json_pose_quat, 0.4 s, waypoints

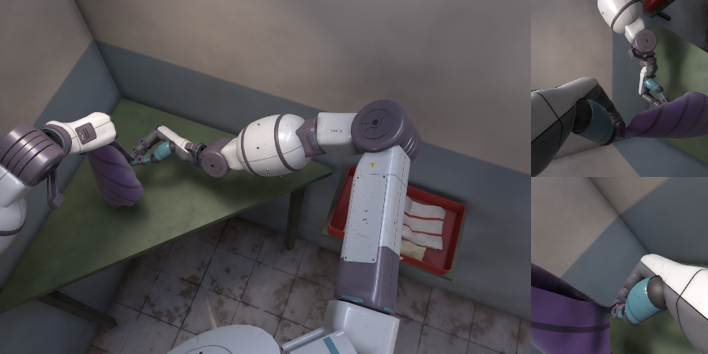R 789 22 180, 3 95 -31, 99 -6 -9, 0, tips 22 47 154, 25 65 155, 7 54 151. L 742 80 420, 63 23 -74, -18 97 14, 0, tips 19 -53 153, 25 -67 155, 5 -60 154. Base. Camera 111 -87 1286, 40 -16 -90, -38 -92 0
{"right": {"position": [0.789, 0.022, 0.180], "rotation": [0.428, -0.608, -0.535, -0.400], "gripper": 0.000, "thumb": [0.022, 0.047, 0.154], "index": [0.025, 0.065, 0.155], "middle": [0.007, 0.054, 0.151]}, "left": {"position": [0.742, 0.080, 0.420], "rotation": [0.347, -0.062, 0.931, 0.098], "gripper": 0.000, "thumb": [0.019, -0.053, 0.153], "index": [0.025, -0.067, 0.155], "middle": [0.005, -0.060, 0.154]}, "base": [0.000, 0.000, 0.000]}

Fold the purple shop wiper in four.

{"right": {"position": [0.789, 0.021, 0.180], "gripper": 0.001, "thumb": [0.025, 0.076, 0.141], "index": [0.029, 0.044, 0.146], "middle": [0.007, 0.053, 0.149]}, "left": {"rotation": [0.347, -0.062, 0.930, 0.099], "thumb": [0.024, -0.080, 0.141], "index": [0.028, -0.045, 0.146], "middle": [0.007, -0.051, 0.149]}}
